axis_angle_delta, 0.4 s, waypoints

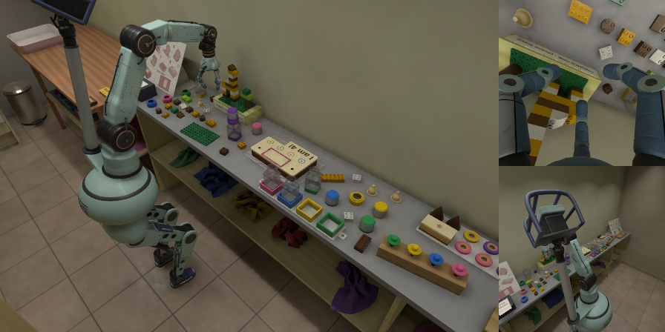R 494 74 188, 0 -1 -100, 1 100 -1, 61, tips 0 -38 147, 34 19 146, -33 19 147. Base. Camera -312 -1220 1001, 45 59 -67, 76 -64 -5

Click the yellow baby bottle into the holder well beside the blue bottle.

position: 3.8 14.8 -1.2; rotation: 0.93 -0.35 0.08 0.5; gripper: 6.1; thumb: 0.0 0.0 0.0; index: 0.0 0.0 0.1; middle: 0.0 0.0 0.0
base: 0.0 0.0 0.0
